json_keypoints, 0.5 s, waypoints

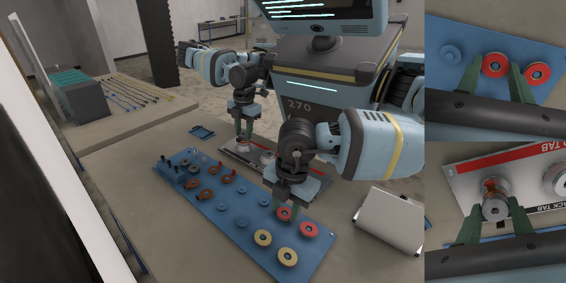R 376 -120 955, 0 0 -100, 2 100 0, 38. L 538 146 908, -1 0 -100, 1 100 0, 37. Base. Camera 882 293 1347, -55 -64 -54, -72 69 -7
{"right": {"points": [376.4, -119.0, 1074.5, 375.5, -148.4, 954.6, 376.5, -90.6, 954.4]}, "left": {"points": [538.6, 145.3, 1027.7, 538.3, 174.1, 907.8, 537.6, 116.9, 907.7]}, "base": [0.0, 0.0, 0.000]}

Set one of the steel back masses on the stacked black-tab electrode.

{"right": {"points": [376.5, -118.5, 1073.6, 375.4, -156.1, 953.9, 376.6, -83.0, 953.2]}, "left": {"points": [538.5, 144.7, 1028.1, 538.3, 171.6, 908.3, 537.6, 119.3, 907.9]}, "base": [0.1, 0.2, 0.000]}
